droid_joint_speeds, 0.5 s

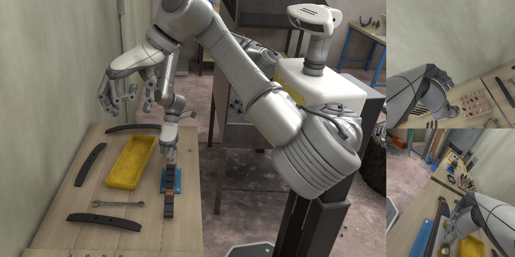R joints 105 61 -136 118 -150 0 -121, 472 -203 150, 0 0 -100, 38 92 0, 4, tips 17 36 123, 19 65 123, 7 48 68, -11 46 60. L joints 96 70 -51 111 85 -97 62, 622 235 622, 0 0 -100, -100 0 0, 49, tips 13 -18 134, 25 -83 135, 6 -83 135, -11 -44 71. Torso joints 814. Base. Camera 623 850 939, -19 -83 -52, -98 19 5

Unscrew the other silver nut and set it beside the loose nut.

[0.00, -0.01, 0.00, 0.00, 0.00, 0.00, 0.00, 0.90, -0.003, -0.013, -0.003, -0.002, 0.013, -0.001, 0.000, 0.000, 0.000, 0.000, 0.000, 0.000, 0.00, 0.00, 0.00, 0.00, 0.00, 0.00, -0.01, 0.53, 0.000, 0.000, 0.000, 0.000, 0.000, 0.000, 0.000, 0.000, 0.000, 0.000, 0.000, 0.000, 0.000, 0.000, 0.000, 0.000]
